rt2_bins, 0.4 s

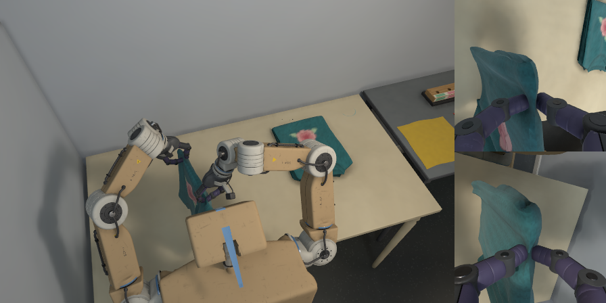R 254 14 407, 0 40 -92, -17 90 39, 1, tips 0 -10 143, 0 8 144. L 432 47 407, 16 -42 -89, 13 -89 44, 3, tips 0 11 144, 0 -8 143. Base. Camera -322 85 1409, 59 -15 -80, -28 -96 -3

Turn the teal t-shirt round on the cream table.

0 132 115 129 113 117 154 255 128 128 128 128 128 128 127 134 129 124 134 150 255 128 128 128 128 128 128 128 128 128
